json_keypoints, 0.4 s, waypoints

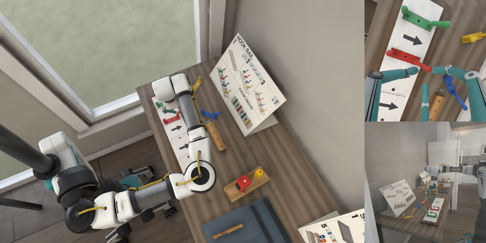R 545 85 116, 20 10 -97, 94 -29 16, 33, tips 0 -23 200, 20 12 200, -20 11 199. Base. Camera 350 -448 1176, 15 40 -90, 85 -51 -9
{"arm": {"points": [520.7, 72.4, 233.0, 519.3, 92.2, 111.6, 569.8, 76.9, 120.4], "thumb": [0.0, -23.3, 199.9], "index": [20.1, 11.8, 199.7], "middle": [-19.7, 11.4, 199.1]}, "base": [0.0, 0.0, 0.000]}

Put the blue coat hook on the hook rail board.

{"arm": {"points": [623.1, 28.6, 236.7, 642.0, 42.6, 116.1, 678.5, 6.5, 129.3], "thumb": [0.0, -23.2, 199.9], "index": [20.0, 11.8, 199.8], "middle": [-19.9, 11.4, 199.0]}, "base": [-0.1, 0.0, 0.000]}
